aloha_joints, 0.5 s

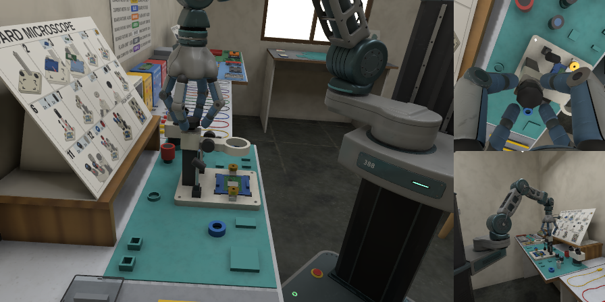R joints 95 -73 30 84 -1 67 -139, 454 -326 969, 0 1 -100, -47 88 0, 49, tips 0 -34 157, 34 0 157, 0 34 157, -34 0 158. Torso joints 589. Base. Camera 868 204 1215, -64 -63 -43, -72 69 7
[1.658, -1.276, 0.518, 1.459, -0.019, 1.164, -2.421, 0.30, 0.000, -0.034, 0.157, 0.034, 0.000, 0.157, 0.000, 0.034, 0.157, -0.034, 0.000, 0.158, 0.589, 0.000, 0.000, 0.000]

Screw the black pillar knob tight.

[1.649, -1.266, 0.514, 1.468, -0.018, 1.159, -2.281, 0.13, 0.000, -0.026, 0.156, 0.023, 0.000, 0.155, 0.000, 0.023, 0.155, -0.023, 0.000, 0.156, 0.589, 0.000, 0.000, 0.000]
